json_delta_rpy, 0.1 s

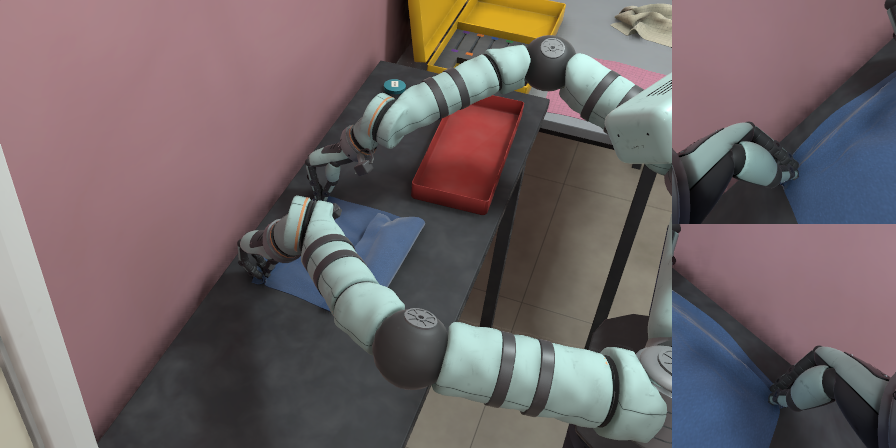R 730 -114 14, 4 14 -99, 100 -4 4, 0, tips 13 33 105, 18 40 105, 2 39 104. L 736 94 13, 3 -14 -99, -100 4 -4, 0, tips 13 -34 105, 19 -41 105, 3 -41 104. Base. Camera 256 923 978, 29 -68 -67, -92 -40 1

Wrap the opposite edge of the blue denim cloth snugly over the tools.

{"right": {"position": {"x": -5.3, "y": 0.7, "z": 8.6}}, "left": {"position": {"x": -5.8, "y": -0.6, "z": 9.6}}}
